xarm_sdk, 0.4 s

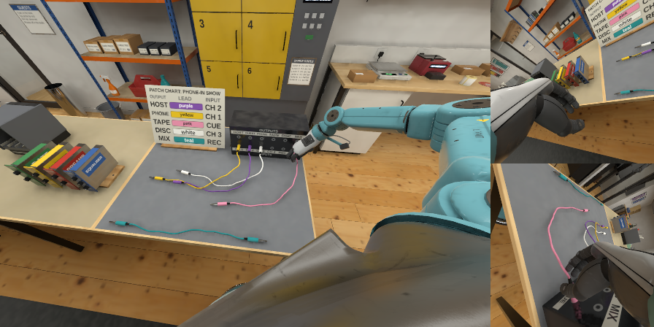R 443 -472 934, 29 -20 -94, 15 98 -16, 24, tips 15 27 124, 24 67 125, 6 67 125. L 428 398 1123, 0 0 -100, -100 0 0, 24, tips 15 -28 124, 24 -67 126, 7 -66 125. Base. Head -28 48. Camera 110 -37 1450, 59 -31 -75, -47 -88 0
right.set_servo_cartesian([443.0, -472.3, 934.4, -170.4, 18.0, 174.1])
right.set_gripper_position(217)
right.move_thumb(14.9, 27.3, 124.0)
right.move_index(24.1, 66.7, 124.9)
right.move_middle(6.3, 66.7, 125.1)
left.set_servo_cartesian([428.0, 398.3, 1122.6, 179.8, 0.0, -90.0])
left.set_gripper_position(210)
left.move_thumb(15.2, -27.7, 124.3)
left.move_index(23.7, -66.7, 125.7)
left.move_middle(6.8, -66.2, 125.2)
base.move(0.0, 0.0, 0.0)
head.move(-28.0, 48.4)

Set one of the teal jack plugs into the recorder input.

right.set_servo_cartesian([409.4, -449.4, 965.1, -170.4, 18.0, 174.0])
right.set_gripper_position(216)
right.move_thumb(14.8, 27.4, 124.0)
right.move_middle(6.5, 67.0, 125.2)
left.set_servo_cartesian([427.8, 398.4, 1122.7, 179.9, 0.1, -90.0])
left.set_gripper_position(213)
left.move_thumb(15.3, -27.4, 124.4)
left.move_index(23.8, -66.8, 125.5)
left.move_middle(6.9, -66.3, 125.3)
